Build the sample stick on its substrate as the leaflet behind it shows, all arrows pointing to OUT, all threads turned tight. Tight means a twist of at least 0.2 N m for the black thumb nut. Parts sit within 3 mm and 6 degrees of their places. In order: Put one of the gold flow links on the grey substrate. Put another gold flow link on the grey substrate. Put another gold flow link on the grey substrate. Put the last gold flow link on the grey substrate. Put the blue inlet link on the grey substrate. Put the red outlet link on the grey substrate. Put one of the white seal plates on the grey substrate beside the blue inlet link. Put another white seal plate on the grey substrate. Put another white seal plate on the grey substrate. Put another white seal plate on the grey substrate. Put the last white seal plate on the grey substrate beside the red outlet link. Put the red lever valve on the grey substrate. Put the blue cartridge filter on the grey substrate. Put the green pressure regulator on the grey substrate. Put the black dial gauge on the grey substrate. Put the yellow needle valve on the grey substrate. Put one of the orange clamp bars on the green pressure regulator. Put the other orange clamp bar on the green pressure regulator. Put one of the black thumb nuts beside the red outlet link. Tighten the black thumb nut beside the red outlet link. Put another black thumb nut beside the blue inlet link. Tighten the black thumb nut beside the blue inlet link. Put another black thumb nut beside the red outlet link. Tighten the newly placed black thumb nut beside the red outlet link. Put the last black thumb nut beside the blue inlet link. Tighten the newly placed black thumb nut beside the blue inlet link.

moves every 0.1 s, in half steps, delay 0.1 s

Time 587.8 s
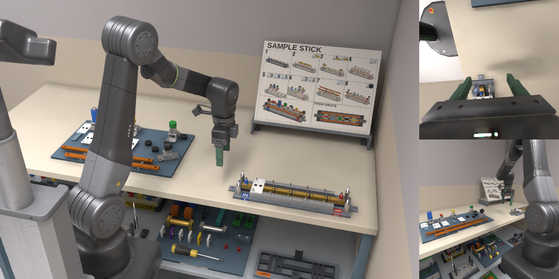C533 R500711550500600500528500596080e446594501

R389502564
R388502566
R388502566
R389502564
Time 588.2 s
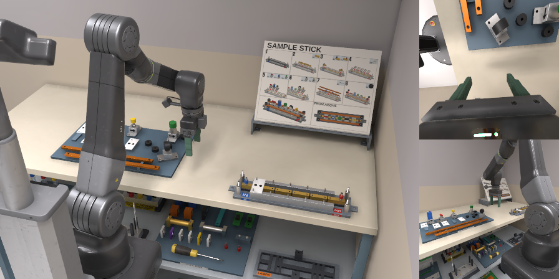C533 R479711563500600499528500596080e439594504

R391504565
R390504567
R388506566
R391510565
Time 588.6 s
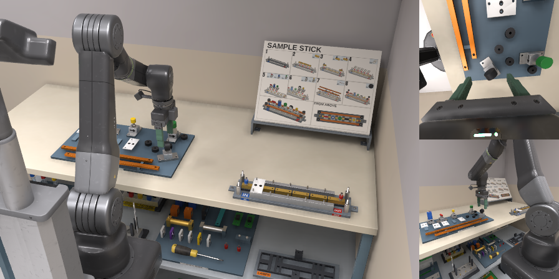C533 R454712578500600499528500596080e429595510

R392518564
R395526563
R408538557
R427548545
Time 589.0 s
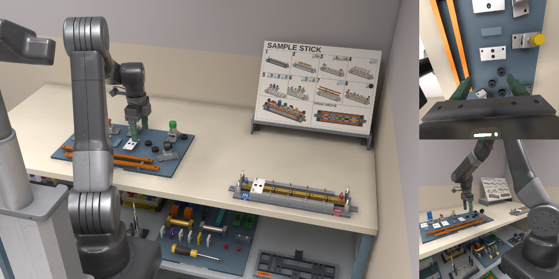C533 R429718593500600499528501596080e418601522

R456548527
R479540511
R495522501
hold
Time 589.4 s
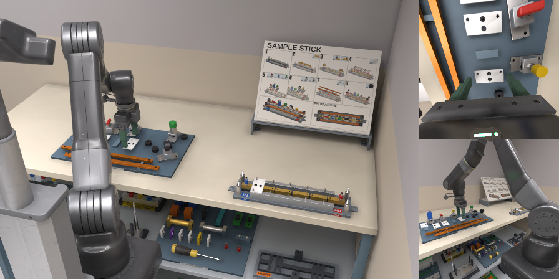C533 R422726597500600500528500596080e414605528

hold
hold
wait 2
R504498498
hold
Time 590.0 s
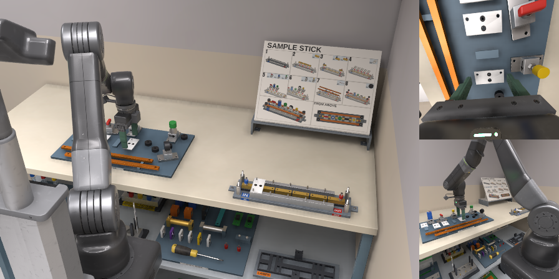C533 R423727597500600500528500596080e414606529

hold
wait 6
R501506498
R503512499
R503514499
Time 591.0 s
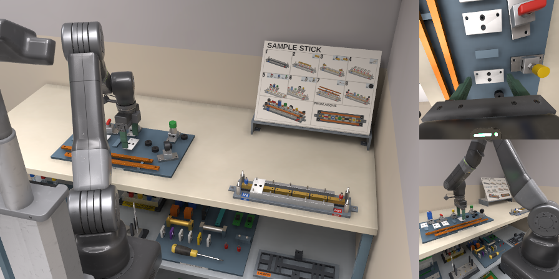C533 R423727597500600500528500596080e414606529

R501512498
R500508496
R500504496
hold
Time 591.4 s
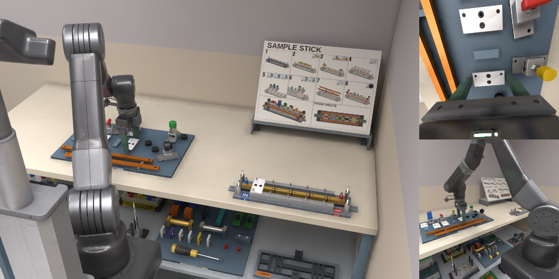C533 R423730597500600500528500596080e414607531

R501500498
R501500498500500500480
hold
hold
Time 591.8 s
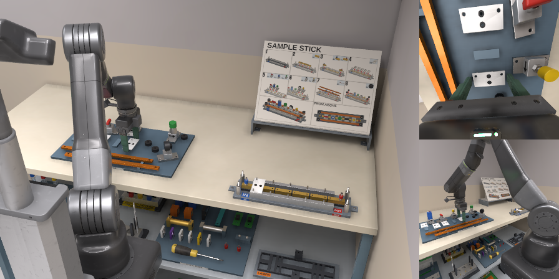C533 R423730597500600500528500596079e414607531

hold
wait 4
R501480498
R501458498
R509438493
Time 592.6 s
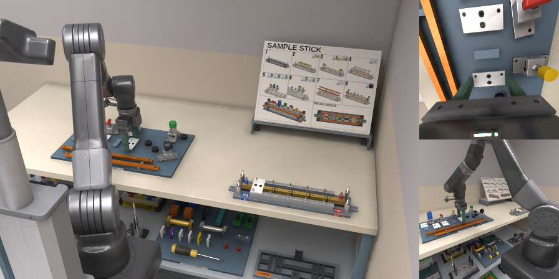C533 R423729597500600500528500596071e414607530

R522426487
R551430470
R579446454
R599464443
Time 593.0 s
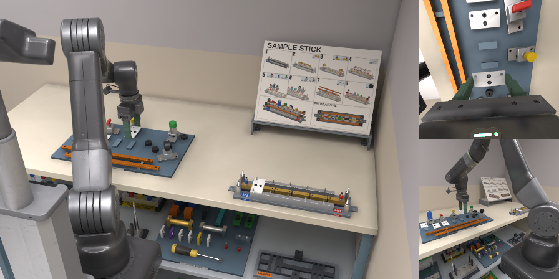C533 R429715594500600500528500596071e418600521

R609478435
R613488432
R613496432
R613502435
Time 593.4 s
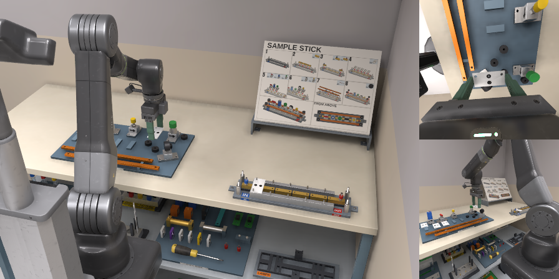C533 R452709580499600500528500596071e427595510

R613504435
R613504435
R615504433
R615504433
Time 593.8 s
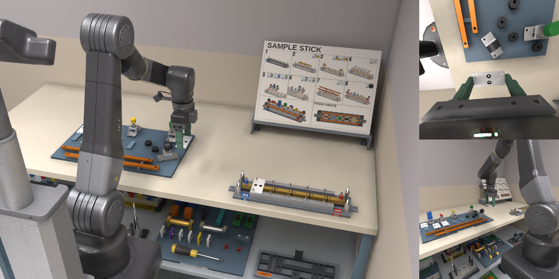C533 R480710564499600500528500596071e440594505

R613504435
R613504435
R615504433
R613506435
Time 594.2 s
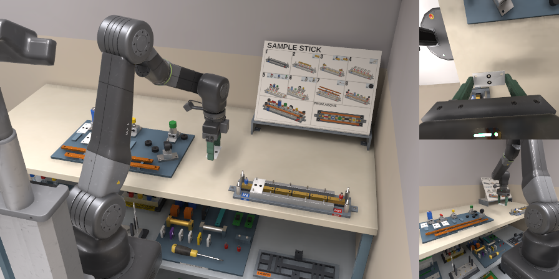C533 R505711550499600500528500596071e451596502

R613508435
R613514435
R611518436
R599526443
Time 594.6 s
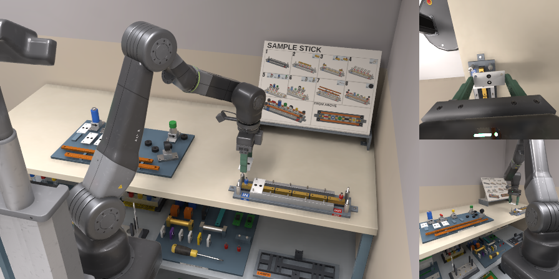C533 R530713535499600500528500596071e466601501

R584534453
R555538467
R526534483
R508520495
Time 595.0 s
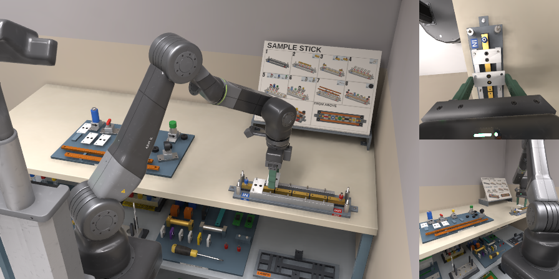C533 R546720527499600500528500596071e476606501

hold
hold
hold
hold
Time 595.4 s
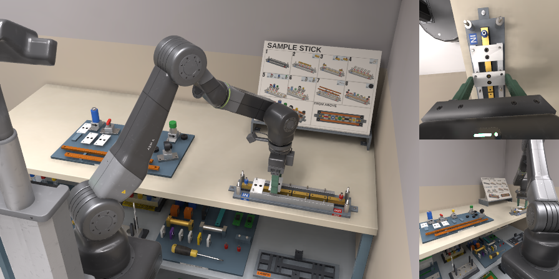C533 R547723526500600500528500596071e478608501

hold
R496498500
R494498499
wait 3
R498506499
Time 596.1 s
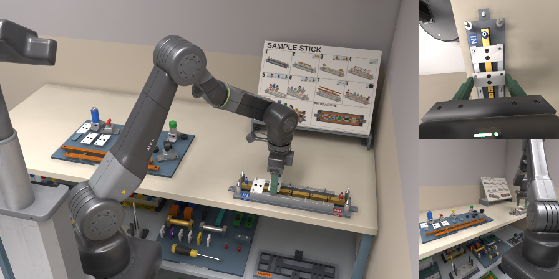C533 R546723526500600500528500596071e477608501

R498514499
R498516499
R498514499
R498510499
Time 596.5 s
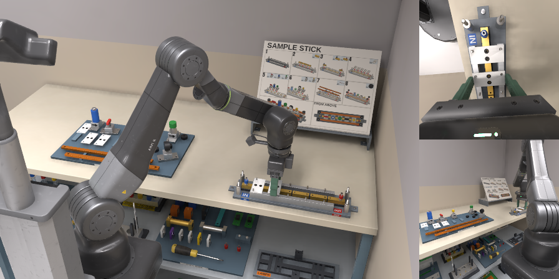C533 R547726526500600500528500596071e478609502

R498506499
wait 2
R498500499500500500510
R498500499500500500506
hold
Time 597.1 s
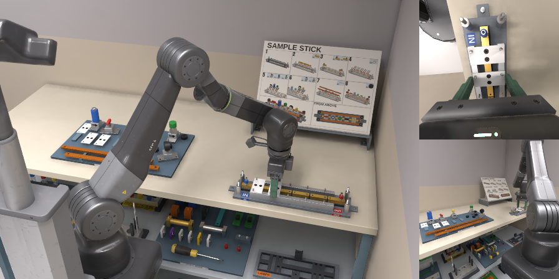C533 R547727526500600500527500596071e479609502

hold
hold
R496498500
hold
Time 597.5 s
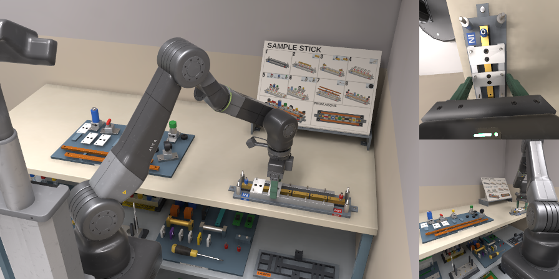C533 R547727526500600500528500596077e479609502

hold
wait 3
R498480499501500498503
R493460500
R473444510500500500500
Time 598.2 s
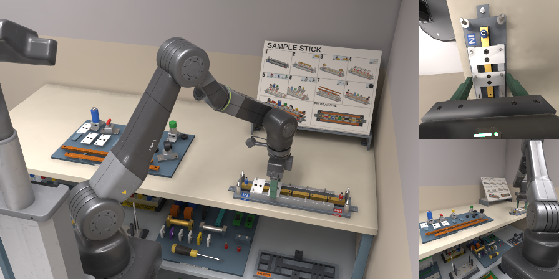C533 R546726526500600500528500596077e478609502

R449438523
R422444537
R399458549
R387472553
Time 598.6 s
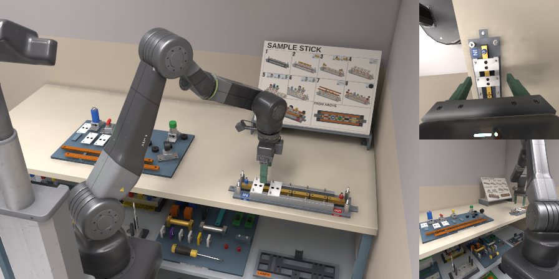C533 R533713533500600500528500596080e463599500

R384482554
R384490554
R383496556
R383498556
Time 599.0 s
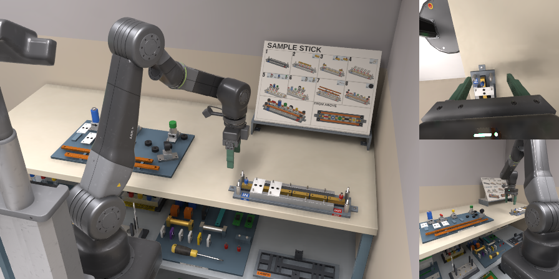C533 R508710545500600500528500596080e448594500

R383498556
R383498556
R384498557
R384500557
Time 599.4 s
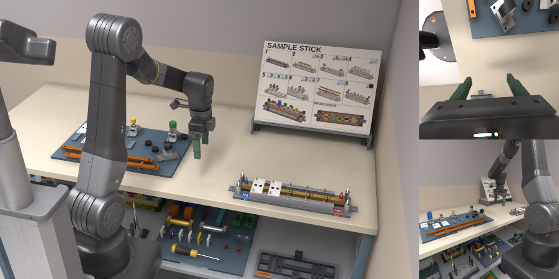C533 R482709558501600500528500596080e437592501

R384500557
R384498557
R384498557
R384500557
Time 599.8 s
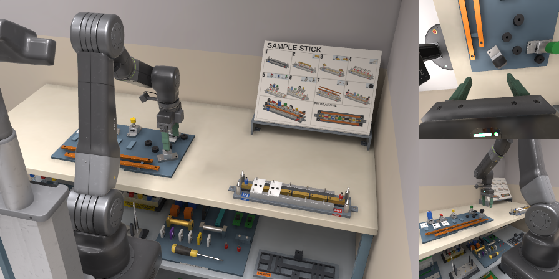C533 R457709571501600500528500596080e427593505

R384500557
R384498557
R384500557
R384500557
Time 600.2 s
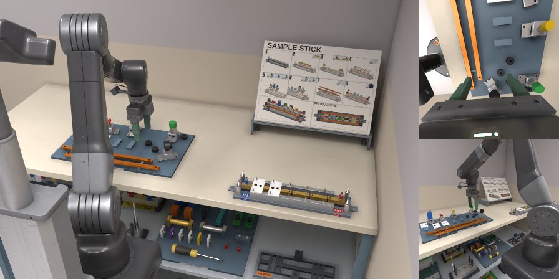C533 R434709582501600500528500596080e420594509

R384500557
R384504557
R386510558
R388520554
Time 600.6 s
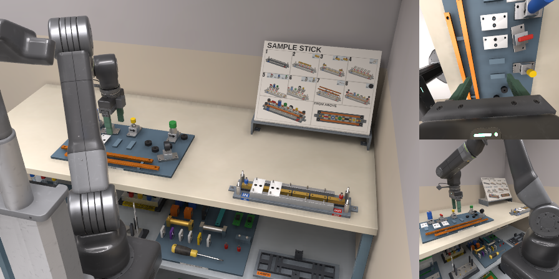C533 R405710596501600500528500596080e407601520

R395532551
R417548541
R441560528
R470554515
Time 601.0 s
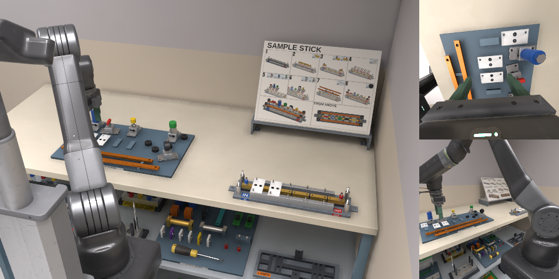C533 R385719607501600500527500596080e396611531

R491542504
R501522498
hold
hold
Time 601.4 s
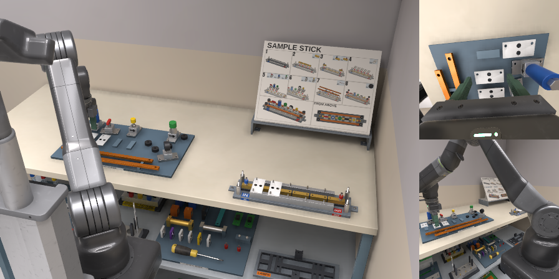C533 R382726608500600500528500596080e394614534

hold
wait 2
R504498498
hold
R504498498
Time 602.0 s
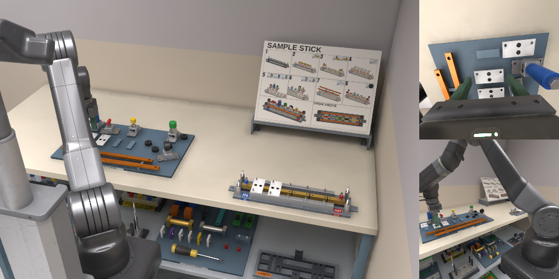C533 R382726608500600500528500596080e395614534

hold
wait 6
R502506497
R502512497
R501514498
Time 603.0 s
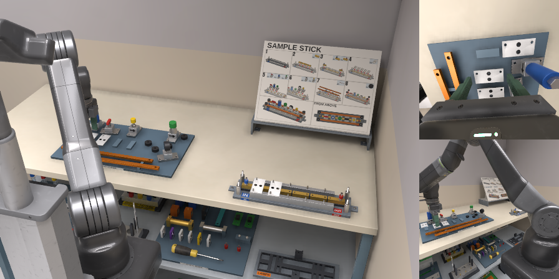C533 R383728608500600500528500596080e394614534

R501514498
R501510498
hold
hold
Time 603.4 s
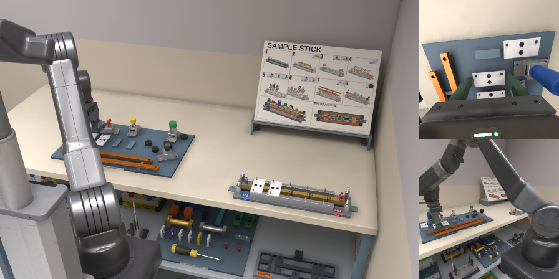C533 R383730608500600500528500596080e394615535

R502498497500500500480
hold
R501498498
hold
hold
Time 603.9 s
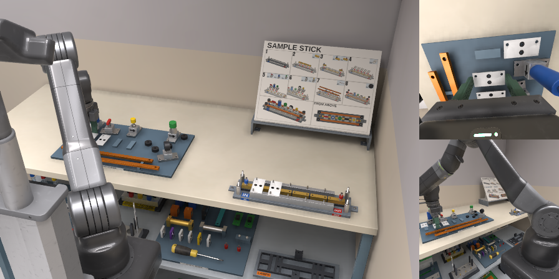C533 R383730608500600500528500596071e394615535

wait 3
R501480498
R502460497
R509438493
R522426487
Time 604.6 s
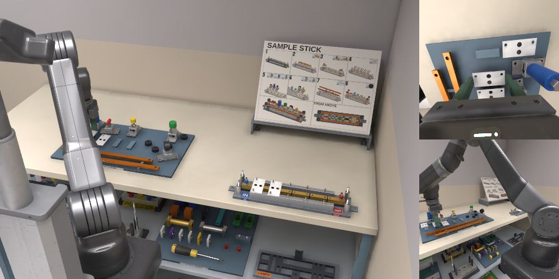C533 R383725608500600500528500596071e396612532

R550430474
R580444459
R601460451
R612474446
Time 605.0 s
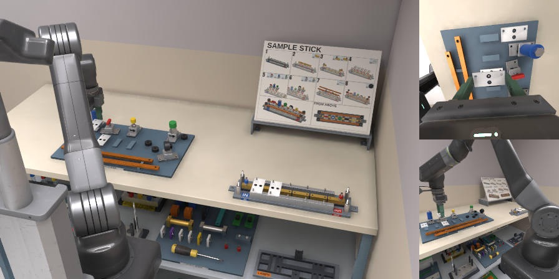C533 R396711601500600500527500596071e405602522

R616486443
R617494442
R618498443
R618500443
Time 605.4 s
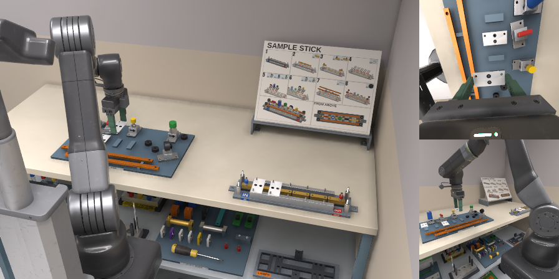C533 R418709591500600500528500596071e414597515

R617502442
R617502442
R616500443
R616502443
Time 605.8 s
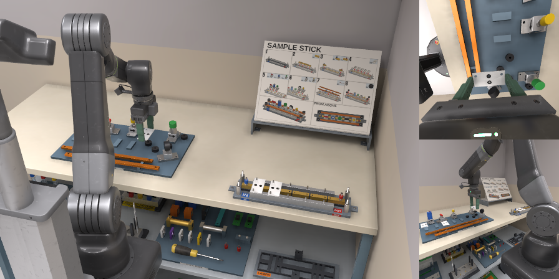C533 R444709578499600500528500596071e424594508

R617502444
R617502444
R617502444
R617502444
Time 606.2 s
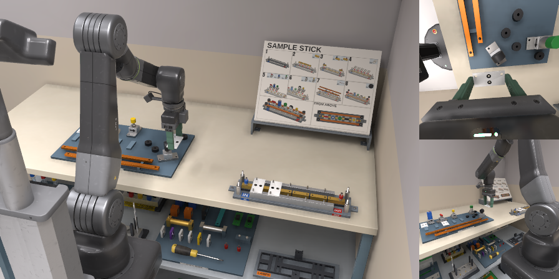C533 R473710564499600500528500596071e436593503

R617500444
R617500444
R617502444
R617502444
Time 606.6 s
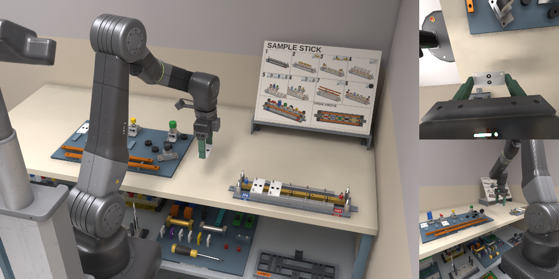C533 R498710552499600500528500596071e447595501

R617502444
R617502444
R617504444
R616506446
